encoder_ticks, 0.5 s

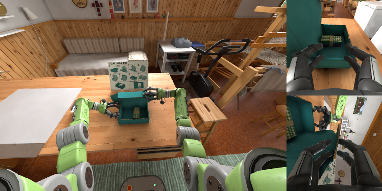R joints 11 20 35 45 126 -117 -50, 618 -52 1078, 11 99 -7, -13 8 99, 16, tips 19 -15 147, 18 17 148, -18 14 147, -18 -11 146. L joints 21 22 56 1 109 -131 28, 571 156 956, 0 -92 -40, -100 0 0, 58, tips 19 37 147, 18 -37 147, -18 -37 147, -18 37 147. Torso joints 717. Base. Head -4 45. Camera 109 -7 1572, 71 -5 -71, -7 -100 0
2176,2274,2441,2555,3486,712,1481,16,19,-15,147,18,17,148,-18,14,147,-18,-11,146,2287,2300,2680,2058,3294,559,2368,58,19,37,147,18,-37,147,-18,-37,147,-18,37,147,717,0,0,2048,2003,2559

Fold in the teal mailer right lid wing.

2177,2284,2512,2485,3488,704,1929,39,19,-28,147,18,28,144,-18,28,147,-18,-28,147,2286,2307,2656,2064,3282,564,2354,59,19,37,147,18,-38,147,-18,-44,147,-18,34,147,716,0,0,2048,2003,2559
